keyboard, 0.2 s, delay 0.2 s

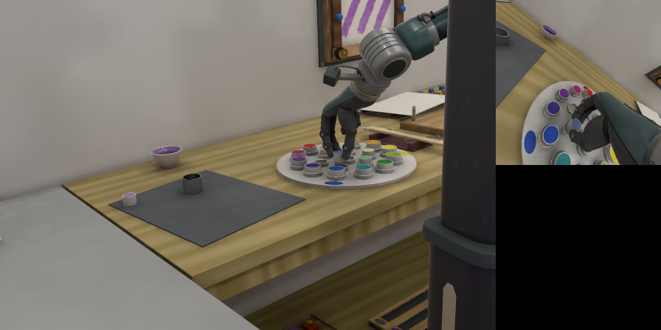R 158 325 1044, -1 100 0, -50 0 87, 17, tips 15 31 124, 24 64 125, 6 63 125, -10 43 56, -22 41 51. Base. Camera 372, -2 31 95, 100 7 0

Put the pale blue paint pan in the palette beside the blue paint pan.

> f8 s1 x15
